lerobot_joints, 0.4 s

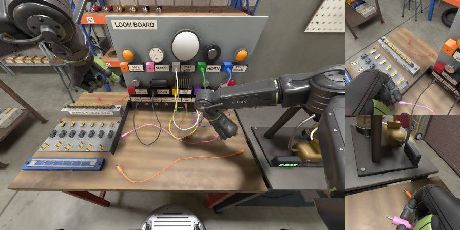R joints 101 28 -119 102 -89 102 31, 441 -234 70, 33 -19 -92, -67 -74 -9, 1, tips 18 35 106, 19 56 108, 7 45 64, -10 42 57, -22 41 51. L joints 120 50 -87 119 -90 103 -34, 439 186 318, 29 -43 -86, -37 -87 31, 11, tips 18 -29 107, 18 -65 108, 6 -44 74, -10 -40 67, -21 -39 59. Torso joints 432. Base. Head 0 47. Camera 104 1 541, 68 0 -73, 0 -100 0
{"right_j1.pos": 101.4, "right_j2.pos": 28.3, "right_j3.pos": -119.3, "right_j4.pos": 102.1, "right_j5.pos": -89.2, "right_j6.pos": 102.4, "right_j7.pos": 31.0, "right_grip.pos": 1, "right_thumb_x.pos": 17.8, "right_thumb_y.pos": 34.5, "right_thumb_z.pos": 105.8, "right_index_x.pos": 18.7, "right_index_y.pos": 56.1, "right_index_z.pos": 107.8, "right_middle_x.pos": 6.6, "right_middle_y.pos": 44.6, "right_middle_z.pos": 63.8, "right_ring_x.pos": -9.7, "right_ring_y.pos": 42.1, "right_ring_z.pos": 57.0, "right_little_x.pos": -21.8, "right_little_y.pos": 41.5, "right_little_z.pos": 51.5, "left_j1.pos": 120.1, "left_j2.pos": 49.6, "left_j3.pos": -87.4, "left_j4.pos": 119.5, "left_j5.pos": -90.1, "left_j6.pos": 103.1, "left_j7.pos": -34.2, "left_grip.pos": 12, "left_thumb_x.pos": 17.6, "left_thumb_y.pos": -28.7, "left_thumb_z.pos": 106.6, "left_index_x.pos": 17.5, "left_index_y.pos": -65.4, "left_index_z.pos": 108.0, "left_middle_x.pos": 6.1, "left_middle_y.pos": -44.1, "left_middle_z.pos": 74.2, "left_ring_x.pos": -10.1, "left_ring_y.pos": -40.2, "left_ring_z.pos": 66.7, "left_little_x.pos": -21.1, "left_little_y.pos": -39.1, "left_little_z.pos": 59.2, "t1.pos": 432.2, "forward.pos": 0.0, "left.pos": 0.0, "turn_left.pos": 0.0, "pan.pos": 0.0, "tilt.pos": 47.1}

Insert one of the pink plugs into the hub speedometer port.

{"right_j1.pos": 113.3, "right_j2.pos": 41.4, "right_j3.pos": -112.5, "right_j4.pos": 116.8, "right_j5.pos": -91.0, "right_j6.pos": 100.8, "right_j7.pos": 21.2, "right_grip.pos": 0, "right_thumb_x.pos": 18.8, "right_thumb_y.pos": 41.4, "right_thumb_z.pos": 102.9, "right_index_x.pos": 20.0, "right_index_y.pos": 49.2, "right_index_z.pos": 104.2, "right_middle_x.pos": 6.6, "right_middle_y.pos": 44.6, "right_middle_z.pos": 63.4, "right_ring_x.pos": -10.2, "right_ring_y.pos": 42.4, "right_ring_z.pos": 56.3, "right_little_x.pos": -21.5, "right_little_y.pos": 41.4, "right_little_z.pos": 51.4, "left_j1.pos": 120.1, "left_j2.pos": 49.6, "left_j3.pos": -87.4, "left_j4.pos": 119.4, "left_j5.pos": -90.2, "left_j6.pos": 103.1, "left_j7.pos": -34.2, "left_grip.pos": 12, "left_thumb_x.pos": 17.1, "left_thumb_y.pos": -28.6, "left_thumb_z.pos": 106.8, "left_index_x.pos": 17.5, "left_index_y.pos": -65.0, "left_index_z.pos": 107.9, "left_middle_x.pos": 6.0, "left_middle_y.pos": -44.1, "left_middle_z.pos": 74.4, "left_ring_x.pos": -9.6, "left_ring_y.pos": -40.4, "left_ring_z.pos": 66.7, "left_little_x.pos": -21.6, "left_little_y.pos": -39.0, "left_little_z.pos": 59.3, "t1.pos": 432.2, "forward.pos": -0.1, "left.pos": 0.0, "turn_left.pos": 0.0, "pan.pos": 0.1, "tilt.pos": 47.1}
